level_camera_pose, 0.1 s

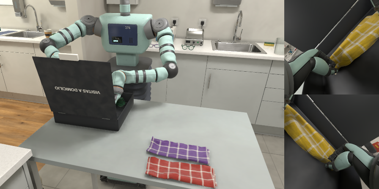R -344 577 996, -1 100 -7, -21 -7 -98, 0, tips 12 30 105, 17 43 106, 3 43 105. L -151 575 954, -2 100 -7, 21 8 97, 0, tips 13 -30 105, 18 -42 105, 4 -42 105. Base. Camera 598, 0 43 90, 100 -1 0
R414644499499600493479493402000t500500500i500500500m500500500 L462644488498600493521508597000t500500500i500500500m500500500 B500500500

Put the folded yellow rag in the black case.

R414645499499600493479493402000t502516494i500491496m501496498 L462645488498600493521507598000t502482493i499510496m501504497
